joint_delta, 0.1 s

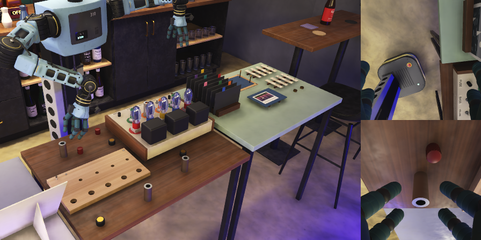R joints 95 61 -122 113 72 -86 70, 386 -351 100, -11 -39 -91, 97 -25 0, 42, tips 19 -29 131, 19 29 131, -19 29 131, -19 -29 131. L joints 101 90 -85 117 -83 104 6, 372 399 305, 0 0 -100, 93 -37 0, 112, tips 19 66 131, 19 -66 131, -19 -66 131, -19 66 131. Torso joints 734. Base. Camera 1388 -1096 952, -45 71 -54, 82 57 7

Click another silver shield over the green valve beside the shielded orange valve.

R502532492504484506477501t500500500i500500500m500501500r500500500 L500500500501500500501500 B500500500
